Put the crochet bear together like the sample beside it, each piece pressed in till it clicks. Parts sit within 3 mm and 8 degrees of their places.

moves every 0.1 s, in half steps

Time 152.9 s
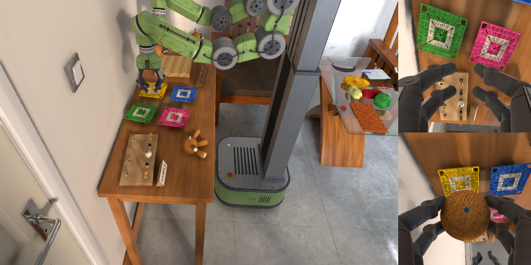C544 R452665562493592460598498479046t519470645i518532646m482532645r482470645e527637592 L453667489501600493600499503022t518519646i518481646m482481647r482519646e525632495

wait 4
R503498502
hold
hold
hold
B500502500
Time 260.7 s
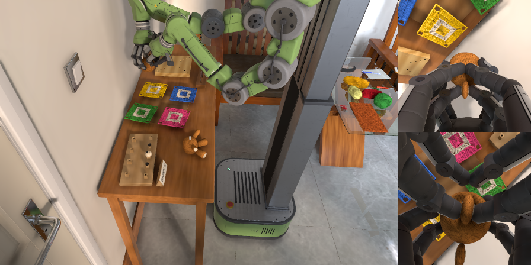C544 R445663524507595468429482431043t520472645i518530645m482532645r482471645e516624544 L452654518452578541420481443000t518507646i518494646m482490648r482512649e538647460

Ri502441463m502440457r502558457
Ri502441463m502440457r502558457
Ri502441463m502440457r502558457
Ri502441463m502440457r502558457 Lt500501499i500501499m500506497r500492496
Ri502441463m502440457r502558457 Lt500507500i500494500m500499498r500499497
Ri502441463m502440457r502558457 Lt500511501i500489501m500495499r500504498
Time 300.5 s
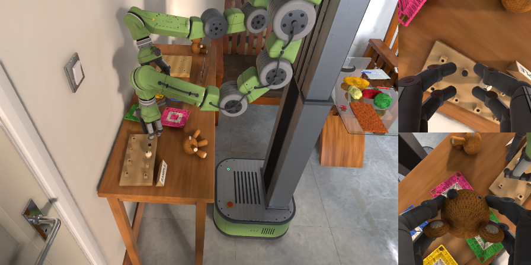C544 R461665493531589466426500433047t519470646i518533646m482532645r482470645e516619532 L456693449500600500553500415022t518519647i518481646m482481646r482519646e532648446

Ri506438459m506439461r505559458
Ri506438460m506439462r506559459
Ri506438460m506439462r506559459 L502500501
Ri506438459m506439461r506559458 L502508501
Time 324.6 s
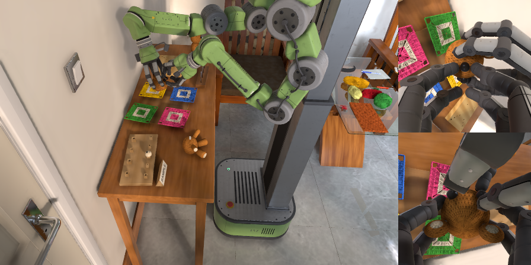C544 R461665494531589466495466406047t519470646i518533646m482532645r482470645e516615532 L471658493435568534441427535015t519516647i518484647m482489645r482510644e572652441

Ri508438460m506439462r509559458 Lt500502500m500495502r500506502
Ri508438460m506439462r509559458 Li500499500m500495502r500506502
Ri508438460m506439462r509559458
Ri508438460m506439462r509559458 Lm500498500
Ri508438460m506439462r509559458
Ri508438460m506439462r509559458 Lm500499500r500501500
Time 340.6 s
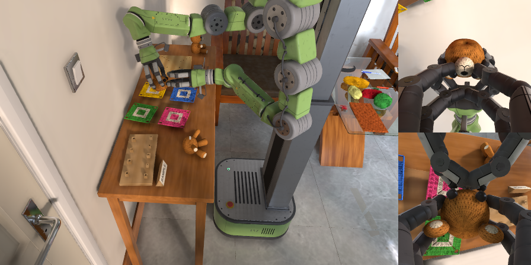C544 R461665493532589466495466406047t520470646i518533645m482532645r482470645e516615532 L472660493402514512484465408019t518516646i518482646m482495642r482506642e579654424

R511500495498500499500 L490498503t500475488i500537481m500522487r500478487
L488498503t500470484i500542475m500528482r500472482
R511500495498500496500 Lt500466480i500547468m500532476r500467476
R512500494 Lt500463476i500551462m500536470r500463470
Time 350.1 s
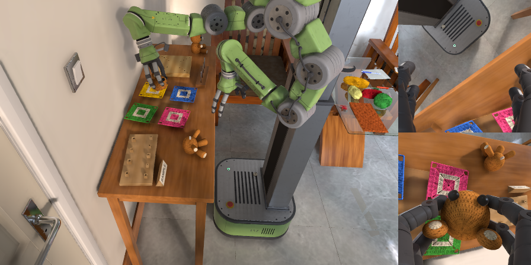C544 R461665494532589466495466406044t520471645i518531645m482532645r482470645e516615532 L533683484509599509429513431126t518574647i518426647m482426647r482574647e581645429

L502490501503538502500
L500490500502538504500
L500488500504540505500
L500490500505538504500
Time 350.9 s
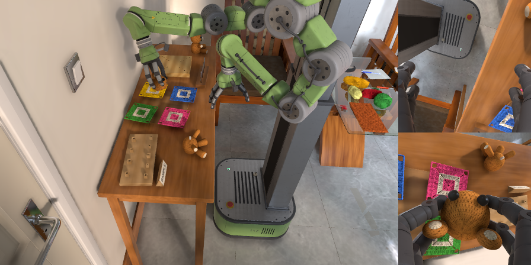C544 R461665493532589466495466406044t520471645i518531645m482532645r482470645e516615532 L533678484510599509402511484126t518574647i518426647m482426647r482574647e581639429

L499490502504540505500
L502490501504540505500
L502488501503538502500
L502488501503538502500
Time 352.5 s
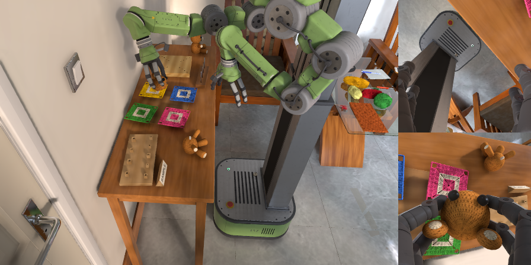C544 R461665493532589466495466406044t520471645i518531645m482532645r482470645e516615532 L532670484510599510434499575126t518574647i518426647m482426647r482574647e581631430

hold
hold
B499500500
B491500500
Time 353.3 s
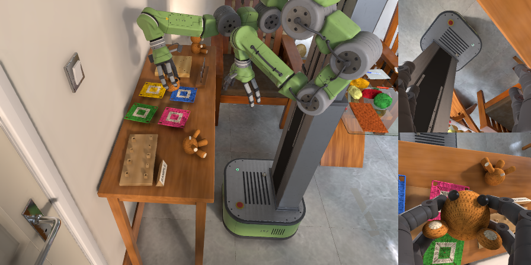C544 R478665493532589466495466406044t520471645i518531645m482532645r482470645e531615532 L549670483510599509435499576126t518574647i518426647m482426647r482574647e595631428

L510498500500500503500 B447500500
B458500500
B474500500
L482504502
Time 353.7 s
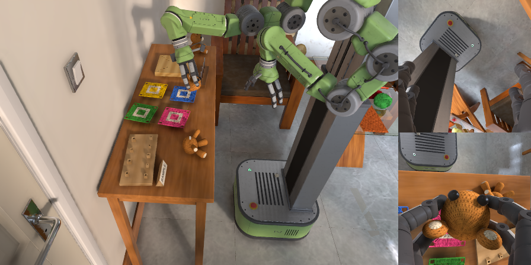C544 R496664492531589466495466406044t520471645i518531645m482532645r482470645e548615531 L567670482508599510435498576126t518574647i518426647m482426647r482574647e614631428

hold
hold
hold
hold
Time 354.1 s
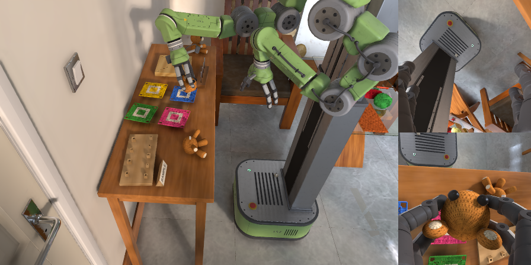C544 R491666492532588466494466406044t520471645i518531645m482532645r482470645e548615531 L562671483510599510434499576126t518574647i518426647m482426647r482574647e613631428

hold
hold
hold
hold
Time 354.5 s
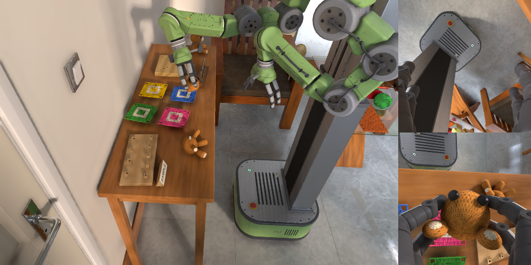C544 R493665492531589466495466406044t520471645i518531645m482532645r482470645e548615531 L565670482509599510435499576126t518574647i518426647m482426647r482574647e614631428

hold
hold
hold
hold
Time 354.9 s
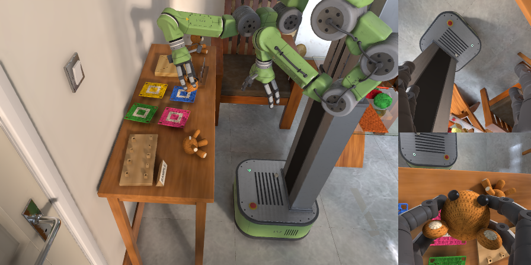C544 R493665492532589466495466406044t520471645i518531645m482532645r482470645e548615531 L564670483509599510434499576126t518574647i518426647m482426647r482574647e614631428

hold
hold
hold
hold
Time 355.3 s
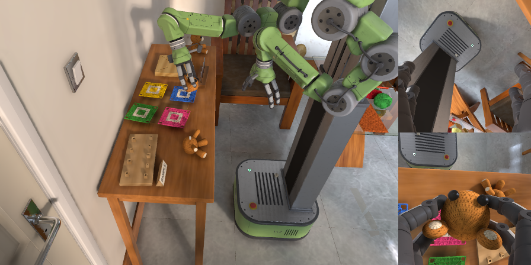C544 R493665492532589466495466406044t520471645i518531645m482532645r482470645e548615531 L564670483509599510435499576126t518574647i518426647m482426647r482574647e614631428

hold
hold
R509500509503502502500 L506508505500504500500t500499500i500501500m500501500r500499500
R519504518506506505500 L509522511500508500500t500493500i500507500m500507500r500493500
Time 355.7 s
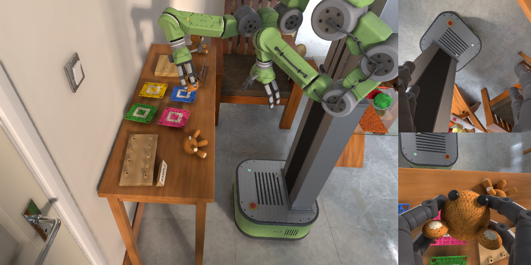C544 R494665493530589467494467406044t520471645i518531645m482532645r482470645e549615531 L564672483510599509436499577126t518573647i518427647m482427647r482573647e613631428

R533508536511510508500 L512542524499514502500t500488500i500512500m500512500r500488500
R547514551517514510500 L518560533499520502500t500489499i500510499m500511499r500490499
R561518566522518511500 L526576543499526502500t500491499i500510499m500510499r500490499
R568522576525520513500 L531588547500530503500t500494500i500510500m500510500r500490500
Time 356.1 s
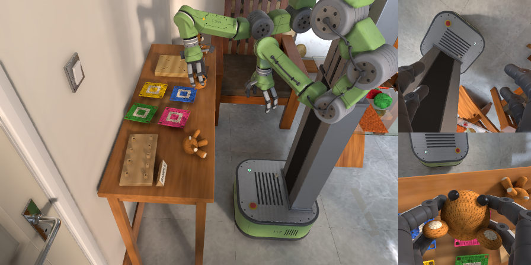C544 R503669505520595476485478403044t520471645i518531645m482532645r482470645e563621535 L568685490510599507449499586102t518559646i518441647m482442647r482559647e610638427

R572522581528522515500 L539590548499530504500t500495500i500512500m500512500r500488500
R573522580528522515500t498542479m500440457 L548590547500530503500t500495500i500512500m500512500r500488500
R573524580528522515500 L554586544500528503500t500493500i500511497m500511497r500489497
R570526580529524514500e601532521 L561582542500528503500t500492500i500512492m500512491r500488492e485514497
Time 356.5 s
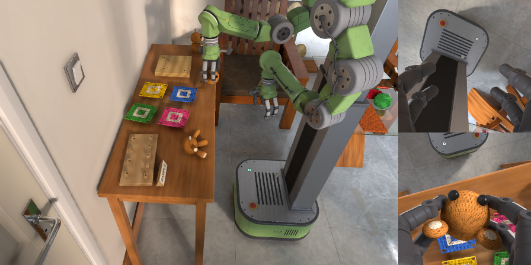C544 R518674522506600493471495404044t520471645i518531645m482532645r482470645e585627540 L578704500509600503468500595080t518552647i518456645m482456645r482544645e604646427

R570524580529524514500 L571576539500526503500t500491500i500513486m500513486r500487486
R573526580529522514500 L579570534502524501500t500491497i500512487m500512487r500488487
R573526580528522515500 L584566534502522501500t500491493i500510492m500511492r500489492
R572526579528522515500e599528520 L588564531500522500500t500491490i500510497m500510497r500490497e484508508
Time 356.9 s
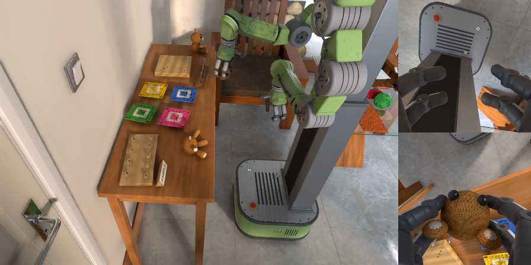C544 R532679538495599512456508411044t520471645i518531645m482532645r482470645e607632544 L594719507507600501485500599053t518540642i518471631m482472631r482529631e598649429

R570526580528524515500 L588562531500522500500t500489487i500506499m500506499r500494499
R572528579529524514500 L585560529500522500500t500489491i500506500m500505500r500494500
R565524571528520513500 L576554528500520500500t500491495i500506500m500505500r500494500
R553520560523518512500 L565548522500516500500t500494499
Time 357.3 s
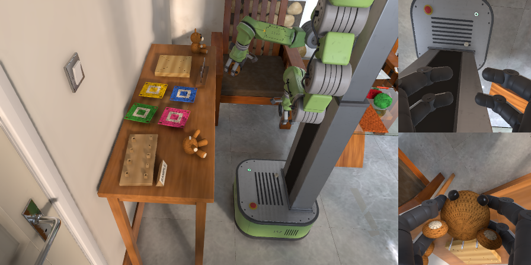C544 R546683554488594532441519421044t520471645i518531645m482532645r482470645e626635547 L611731512507600499500501600032t518527631i518479631m482479631r482521631e595651438

R537514541516512509500 L548532515501510498500t500495500
R524510525509508504500 L529520508503506500500t500493500
R510504510 L512508504t500493497i500508496m500507496r500492496
R503500502503502500500 L503502500t500499500i500500499m500501500r500500499
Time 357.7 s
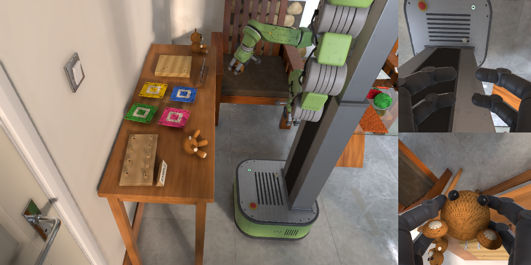C544 R550685559487592538437521426044t520471645i518531645m482532645r482470645e633635548 L617735514506600500504500600019t518519630i518484629m482483629r482516629e595653442

Lt500499500r500502500
Re493546500 Li500496502m500497502e498512499
Li500498501r500502501
hold
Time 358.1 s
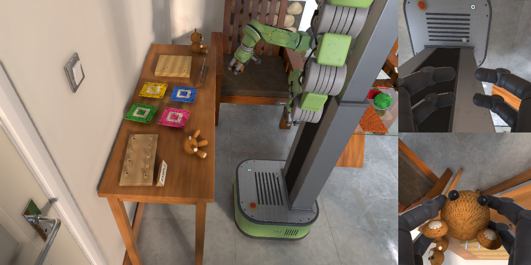C544 R550685559487592538437522426044t520471645i518531645m482532645r482470645e633640548 L617735514507600500504500600022t518519630i518481630m482481631r482519630e595653442

hold
R498500499
hold
L498500499
hold
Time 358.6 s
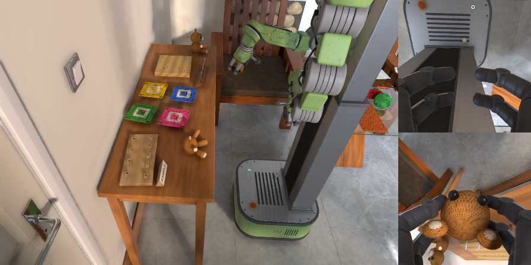C544 R550685559487592538437522426044t520471645i518531645m482532645r482470645e632640548 L616735514507600500504500600022t518519630i518481631m482481631r482519630e595653442

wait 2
R501500498 L500502497
R501506498e502508501 L500506497e500508500
R500514500e500516500 L500514500e500518500
R498522499e500524500 L500522500e500526500
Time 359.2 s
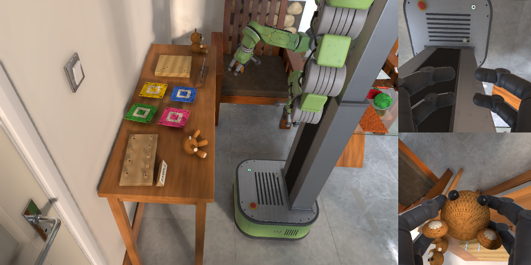C544 R550686559487592538437522426044t520471645i518531645m482532645r482470645e633642548 L616736514507600500504500600022t518519630i518481631m482481631r482519630e595655441

R500528500e500532500 L500528500e500530503
R500534500e500538500 L500534500e500536503
R500540500e500544500 L500542500e500546500
R500548497e500550500 L500550497e500552500
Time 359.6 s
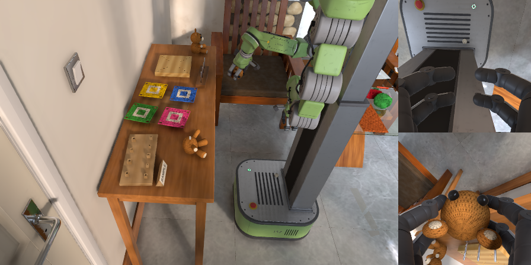C544 R550694559487592538437522426044t520471645i518531645m482532645r482470645e633650548 L616744514507600500504500600022t518519630i518481631m482481631r482519630e595662442

R500554497e502554501 L500554500e500554500
R500560500e503552500 L500558500e500552503
R500556500e503550500 L500556500e500548503
R500550500e502548501 L500552497e502546501
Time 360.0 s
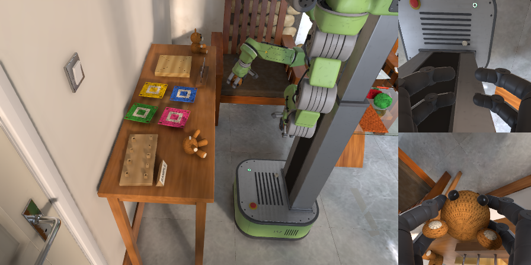C544 R550705560487591538437522426044t520471645i518531645m482532645r482470645e633661548 L616754514507600500504500600022t518519630i518481631m482481631r482519630e595673442

R500546497e502546501 L500546500e500546500
R501546498e500546500 L500546500e500548500
R501544498e500546500 L500544500e500548500
R500544500e500548500 L501544498e500546500
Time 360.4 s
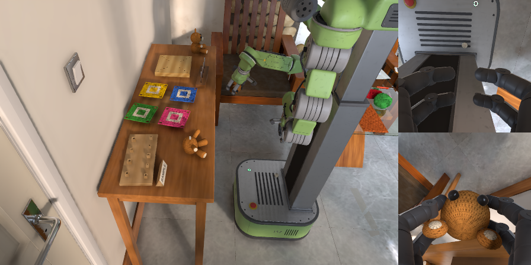C544 R550716559487592538437522426044t520471645i518531645m482532645r482470645e633670548 L616766514507600500504500600022t518519630i518481631m482481631r482519630e595683442

R498546499e500546500 L501546498e500546500
R498544499e500546500 L500544500e500546500
R501544498e502546501 L498544499e500546500
R501546498e502546501 L500546500e500546500
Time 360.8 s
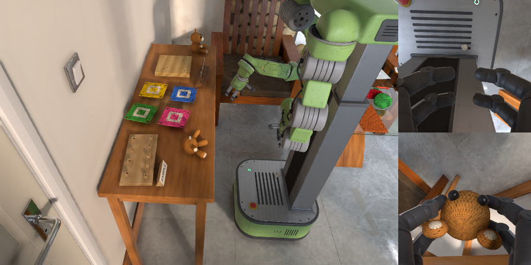C544 R550725559487592538437522426044t520471645i518531645m482532645r482470645e633680548 L616775514507600500504500600022t518519630i518481631m482481631r482519630e595692442

R500544500e502546501 L500546500e500546500
R500544500e500546500 L500546500e500546500
R500546500e500546500 L500546500e500546500
R501546498e500546500 L500544497e500546500
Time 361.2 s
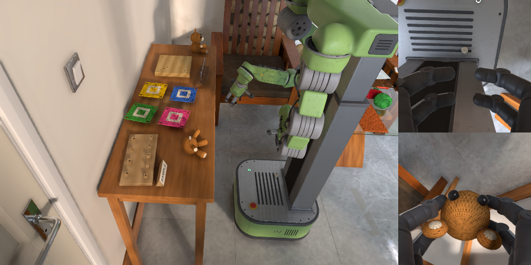C544 R550734559487592538437522426044t520471645i518531645m482532645r482470645e633689548 L616784514507600500504500600022t518519630i518481631m482481631r482519630e595702442

R500544497e500546500 L500544500e500546500
R498544499e500546500 L500544500e500546500
R500546500e501546498 L500546500e500546500
R500544500e503546500 L500544500e500546500
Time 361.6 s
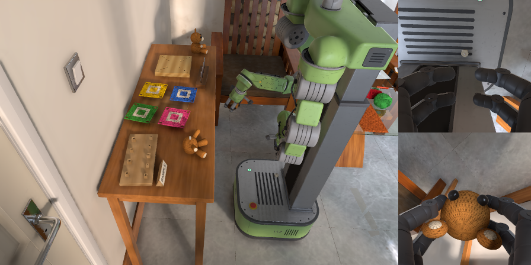C544 R550745559487592538437522426044t520471645i518531645m482532645r482470645e633699548 L616794514507600500504500600022t518519630i518481631m482481631r482519630e595712442

R500544500e502546501 L500544500e500546500
R500544500e500546500 L500546500e500546500
R501546498e502546501 L500548497e500546500
R500546497i500441463m500440456r500559456e502546501 L500546497e500546500
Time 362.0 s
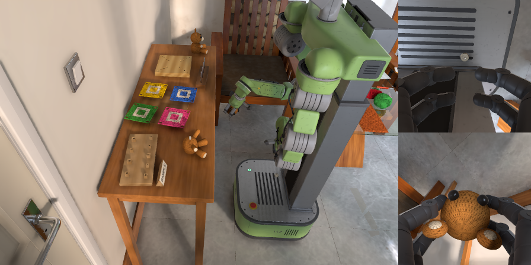C544 R550754559487592538437522426044t520471645i518531645m482532645r482470645e633709548 L616804514507600500504500600022t518519630i518481631m482481631r482519630e595721442

R498544499e500544500 L500542500e500546500
R500542500e500544500 L500542500e500546500
R500546500e503546500 L500546500e502546501
R500546500e502546501 L500548500e502546501
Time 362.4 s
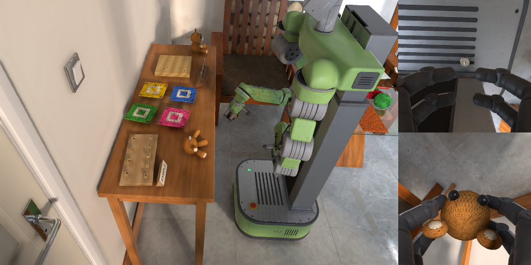C544 R550764559487592538437522426044t520471645i518531645m482532645r482470645e633718548 L616813514507600500504500600022t518519630i518481631m482481631r482519630e595731442

R500540500e500544500 L500542500e500544500
R501534498e500542500 L500534500e500542497
R500526497e500536500 L500526500e500538497
R498518499e500526500 L500520500e500526500
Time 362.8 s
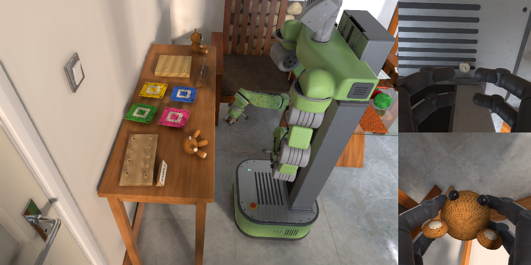C544 R550771559487592538437522426044t520471645i518531645m482532645r482470645e633727548 L616821514507600500504500600022t518519630i518481631m482481631r482519630e595740441

R500510500e500514500 L500512500e500512500
hold
R500502500
hold
hold
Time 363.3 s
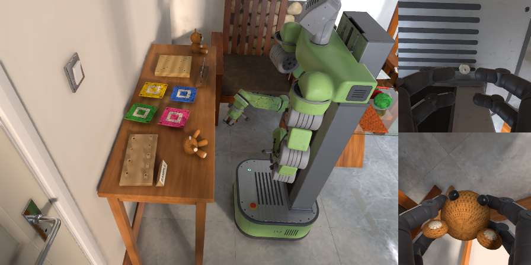C544 R550773559487592538437522426044t520471645i518531645m482532645r482470645e632728548 L616822514507600500504500600022t518519630i518481631m482481631r482519630e595741441

L501508498t500501500i500499500m500499500r500501500
L503518500t500507500i500494500m500493500r500506500
L506532499500500503500t500508500i500492500m500492500r500508500
L507546500499500504500m500493500
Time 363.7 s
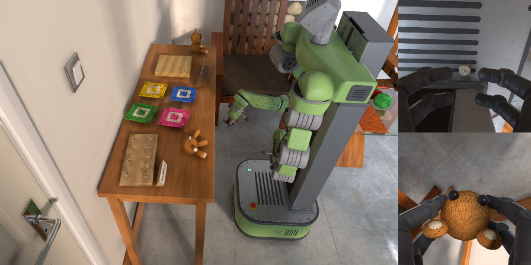C544 R550773559487592538437522426044t520471645i518531645m482532645r482470645e632728548 L617826514506600500504500600032t518524630i518477631m482476631r482524630e595742443

L508558499499500504500
L509562501500500503500
L506554499500500503500
L503540500
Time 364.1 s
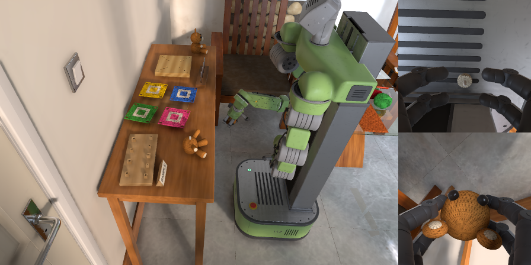C544 R550773559487592538437522426044t520471645i518531645m482532645r482470645e632728548 L618838514503600499504501600038t518527630i518473631m482473631r482527631e597743448

L500526500
L500516500
L500508497
hold
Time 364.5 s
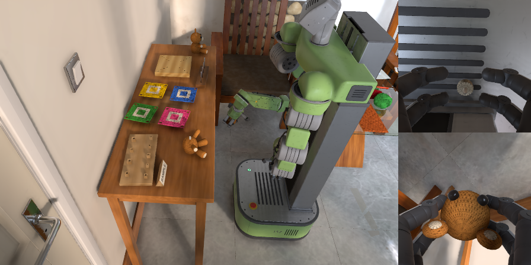C544 R550773559487592538437522426044t520471645i518531645m482532645r482470645e632728548 L618842514503600499504501600038t518527630i518473631m482473631r482527631e597743449

L500500500
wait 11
L500502500
L500506500
L500512500
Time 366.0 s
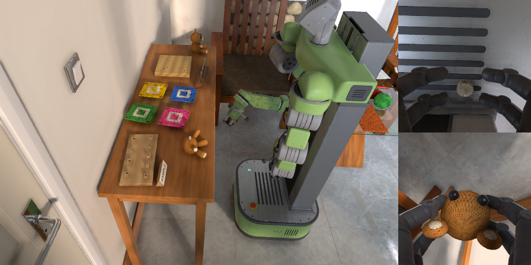C544 R550773559487592538437522426044t520471645i518531645m482532645r482470645e632729548 L618843514503600499504501600038t518527630i518473631m482473631r482527631e597743450

L499518502
L499520502
L500520500502500501500
L500514500
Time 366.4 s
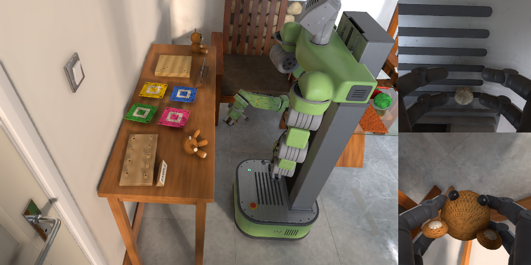C544 R550773559487592538437522426044t520471645i518531645m482532645r482470645e632729548 L618847514502600500504500600038t518527630i518473631m482473631r482527631e598743452

L498510499
hold
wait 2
Rt498541480m501441455r501559455
Lt500495500i500503500m500503500r500497500
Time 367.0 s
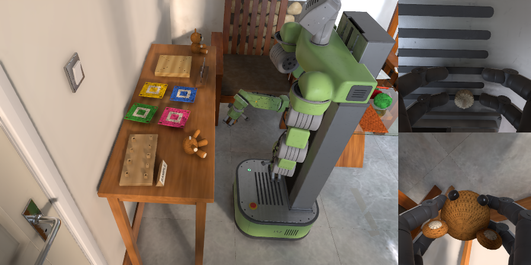C544 R550773559487592538437522426044t520471645i518531645m482532645r482470645e632729548 L618848514502600500504500600038t518527630i518473631m482473631r482527631e598744452

Lt500489500i500508500m500509500r500492500
Lt500488500i500512500m500512500r500488500
Lt500501499i500501499m500501499r500499499
Lt500501499i500503498m500503498r500497498
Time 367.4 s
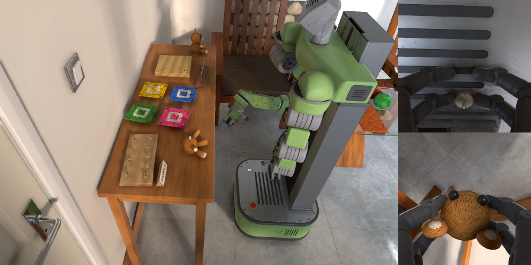C544 R550773559487592538437522426044t520471645i518531645m482531645r482470645e632729548 L618848514502600500504500600020t518517630i518481631m482481631r482519631e598744452

Lt500500498i500503497m500504497r500496497
Lt500497499
Lt500497500i500504499m500505499r500495499
Lt500498500i500503500r500495499
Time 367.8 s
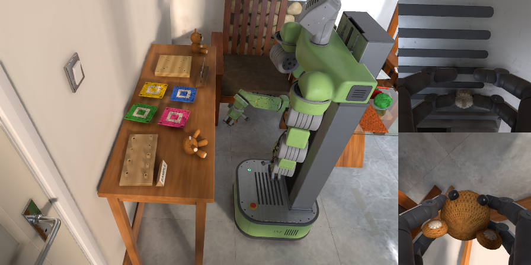C544 R550773559487592538437522426044t520471645i518531645m482531645r482470645e632729548 L618848514502600500504500600017t518517629i518484628m482482629r482518629e598744452

Lt500498500
Lm500505498
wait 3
L500498500
L500496500
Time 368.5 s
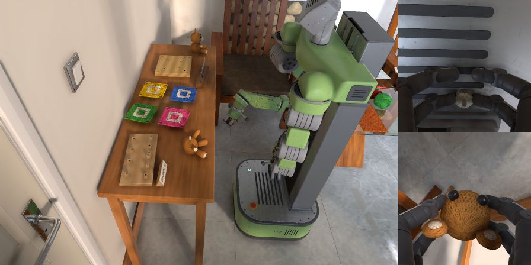C544 R550773559487592538437522426044t520471645i518531645m482531645r482470645e632729548 L618848514502600500504500600013t518515629i518486628m482482630r482518630e598744452

L500490500
L500486500
L498482499
L496476499
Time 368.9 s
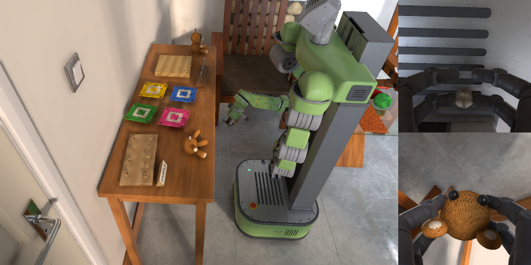C544 R550773559487592538437522426044t520471645i518531645m482531645r482470645e632729548 L618845514502600500504500600013t518515629i518486628m482482630r482518630e598743451

L493474500
L491474499
L493480500
L496488499
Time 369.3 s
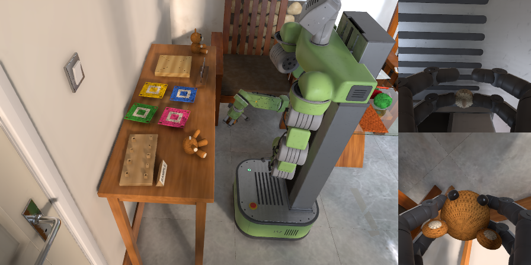C544 R550773559487592538437522426044t520471645i518531645m482531645r482470645e632729548 L617840514502600500504500600013t518515629i518486628m482482630r482518630e597743448

hold
L499498502
hold
hold
hold
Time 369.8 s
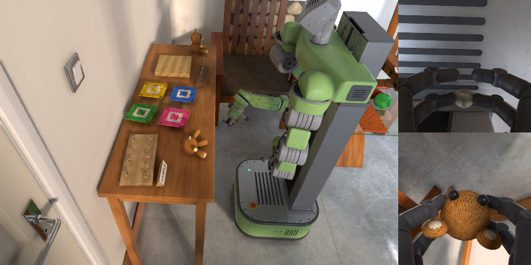C544 R550773559487592538437522426044t520471645i518531645m482531645r482470645e632729548 L616839515502600500504500600013t518515629i518486628m482482630r482518630e597743448

R498496499 L498498499
R498492499e500492500 L498492499e500492497
R501484498e502482501 L500484500e500482500
R501474498e503474500 L501474498e500474500
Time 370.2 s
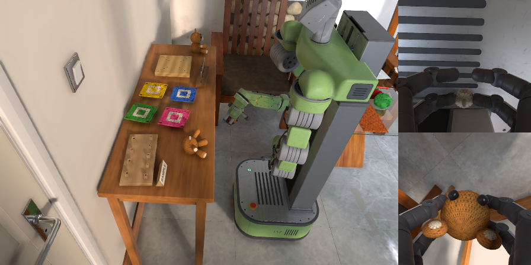C544 R550770559487592538437522426044t520471645i518531645m482531645r482470645e632727548 L616837515502600500504500600013t518515629i518486628m482482630r482518630e597741448

R500466500e502466501 L501468498e500466500
R500458500e500460500 L500460500e500460500
R500450500i501441464m501441455r501559455e500456500 L500452500e500456497
R498446499e498456499 L500446500e499456494
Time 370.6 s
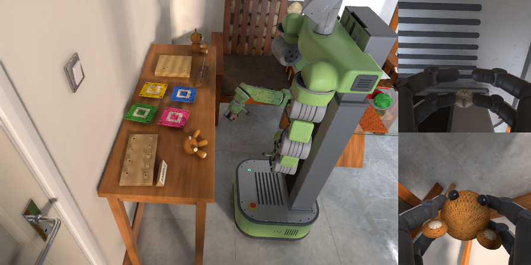C544 R550761559487592538437522426044t520471645i518531645m482531645r482470645e632719548 L616828515502600500504500600013t518515629i518486628m482482630r482518630e597734447

R498450499e500456500 L501450498e498456496
R500456497e500456500 L500456500e500456500
R501456498e502456501 L500456500e500456500
R500454500e500456500 L500454500e500456500
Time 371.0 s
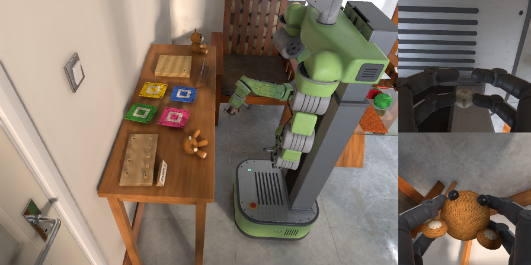C544 R550751559487592538437522426044t520471645i518531645m482531645r482470645e632710548 L616818515502600500504500600013t518515629i518486628m482482630r482518630e597725447

R500456500e501456498 L500456500e500456500
R500456500e500456500 L498458499e500456500
R500456500e500456500 L500456500e500456500
R498456499e500458500 L500456500e500456500
